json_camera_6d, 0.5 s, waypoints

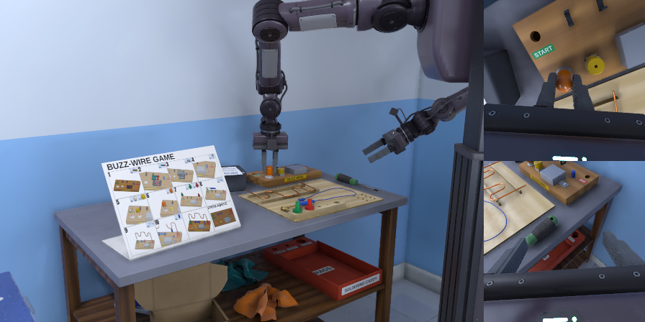R 439 -21 1690, -83 51 20, 9 -23 97, 110. L 91 25 1630, -1 95 31, 100 -2 8, 22. Base. Camera 459, 0 -97 -23
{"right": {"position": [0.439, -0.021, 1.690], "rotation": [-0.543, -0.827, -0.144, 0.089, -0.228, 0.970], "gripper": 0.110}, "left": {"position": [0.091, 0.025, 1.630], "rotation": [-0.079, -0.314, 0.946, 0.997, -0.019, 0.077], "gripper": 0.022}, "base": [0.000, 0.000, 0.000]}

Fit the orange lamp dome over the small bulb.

{"right": {"position": [0.439, -0.021, 1.690], "rotation": [-0.544, -0.827, -0.144, 0.089, -0.228, 0.970], "gripper": 0.110}, "left": {"position": [0.090, 0.026, 1.632], "rotation": [-0.077, -0.236, 0.969, 0.997, -0.020, 0.075], "gripper": 0.016}, "base": [0.000, 0.000, 0.000]}
